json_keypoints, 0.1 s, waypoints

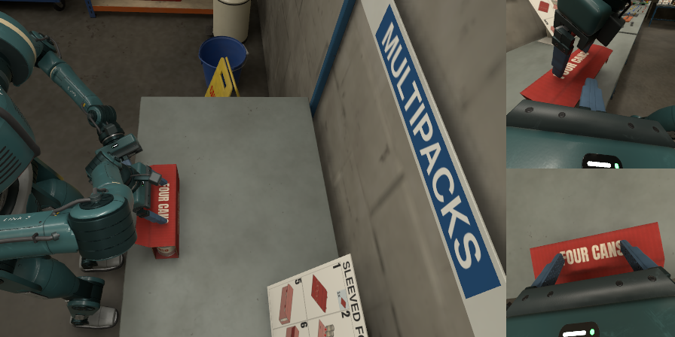R 390 -11 935, 51 2 -86, 3 -100 0, 104. L 314 51 932, 44 -85 -30, -90 -38 -22, 0. Base. Camera 513 -471 1878, 12 50 -86, 99 -8 9
{"right": {"points": [329.0, -12.8, 1038.8, 388.1, 51.0, 935.5, 391.7, -73.0, 935.4]}, "left": {"points": [261.8, 152.2, 968.6, 305.4, 46.9, 929.9, 323.3, 54.5, 934.3]}, "base": [0.0, 0.0, 0.000]}

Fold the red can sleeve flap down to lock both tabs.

{"right": {"points": [329.8, -14.4, 1030.6, 388.4, 50.1, 927.4, 391.7, -73.9, 926.3]}, "left": {"points": [263.8, 152.4, 958.6, 307.9, 46.9, 921.0, 325.8, 54.8, 925.0]}, "base": [-0.3, -0.4, 0.001]}
